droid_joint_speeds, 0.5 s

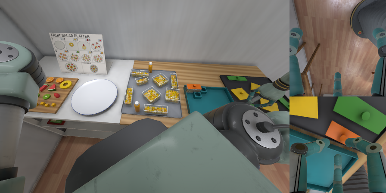R joints 101 127 -101 77 -129 105 -40, 14 -755 84, 1 0 -100, -75 66 0, 38, tips 0 -27 146, 23 13 146, -23 13 146. L joints 98 -19 70 131 23 128 108, 299 378 274, 0 0 -100, 0 -100 0, 142, tips 0 82 147, 71 -41 147, -71 -41 147. Torso joints 379. Base. Head -31 54. Camera 85 -41 583, 50 -30 -81, -52 -85 0

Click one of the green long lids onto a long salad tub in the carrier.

[0.11, -0.06, -0.14, -0.62, 0.10, -0.16, -0.47, 0.73, 0.000, 0.000, 0.000, 0.000, 0.000, 0.000, 0.000, 0.000, 0.000, -0.01, 0.00, 0.00, 0.00, 0.00, 0.00, 0.00, 0.00, 0.000, 0.000, 0.000, 0.000, 0.000, 0.000, 0.000, 0.000, 0.000, 0.001, 0.000, 0.000, 0.000, 0.00, 0.00]
